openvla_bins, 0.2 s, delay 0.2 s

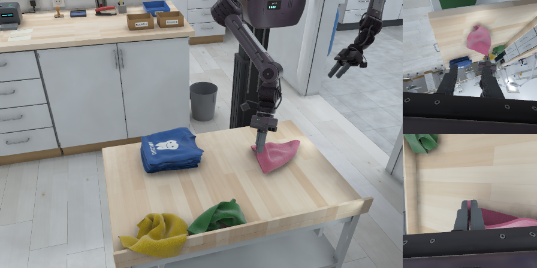R 212 56 1367, -17 98 6, -38 -12 92, 3. L 571 -254 1595, -66 74 -12, 37 18 -91, 40. Base. Camera 1713, 2 -82 -56

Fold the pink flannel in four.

123 143 128 132 122 114 0 128 128 128 128 128 128 93 128 128 128
